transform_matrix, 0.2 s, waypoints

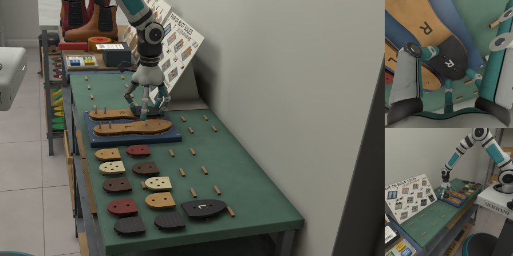R 540 158 53, 0 0 -100, 99 12 0, 79, tips 0 -45 147, 115 -37 127, 29 39 147, -29 39 146, -112 -37 129. Base. Camera 393 -1233 641, 19 89 -42, 98 -18 8
matrix: -0.119 0.993 -0.002 0.540 0.993 0.119 0.001 0.158 0.001 -0.002 -1.000 0.053; gripper: 0.079; thumb: 0.000 -0.045 0.147; index: 0.115 -0.037 0.127; middle: 0.029 0.039 0.147; ring: -0.029 0.039 0.146; little: -0.112 -0.037 0.129
base: 0.000 0.000 0.000

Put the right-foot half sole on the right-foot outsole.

matrix: -0.119 0.993 -0.002 0.540 0.993 0.119 0.001 0.158 0.001 -0.001 -1.000 0.053; thumb: 0.000 -0.046 0.147; index: 0.115 -0.037 0.128; middle: 0.029 0.040 0.147; ring: -0.029 0.040 0.146; little: -0.112 -0.036 0.130
